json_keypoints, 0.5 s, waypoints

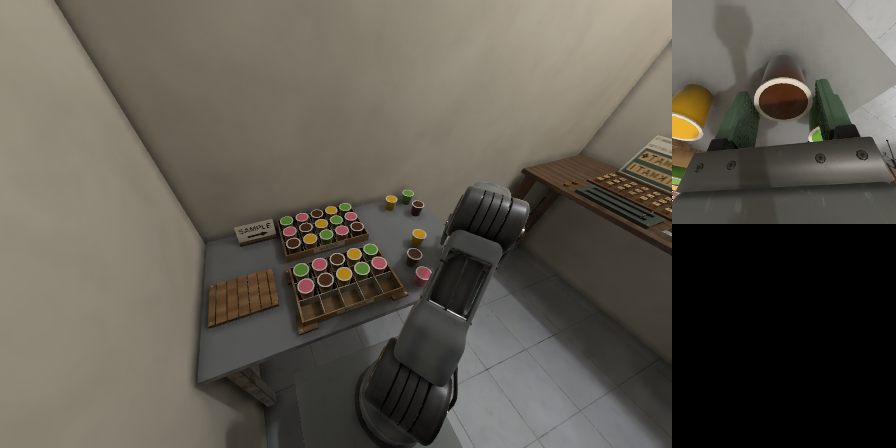R 392 -425 55, 0 0 -100, -68 -73 0, 60. Camera 18 141 662, 68 -22 -70, -31 -95 0
{"arm": {"points": [391.4, -425.5, 175.0, 419.0, -396.2, 55.1, 364.4, -454.5, 54.9]}}

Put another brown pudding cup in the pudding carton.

{"arm": {"points": [391.3, -425.4, 174.8, 417.3, -398.1, 54.9, 366.1, -452.7, 54.7]}}
